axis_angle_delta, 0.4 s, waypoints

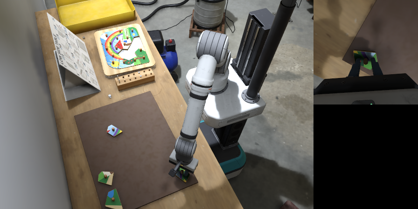R 382 375 899, 0 0 -100, 66 -75 -1, 30. Base. Camera 652 827 2078, -20 -56 -80, -94 34 -1

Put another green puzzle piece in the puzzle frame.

position: 0.0 0.0 0.0; rotation: 0.95 -0.31 0.03 0.2; gripper: 0.0
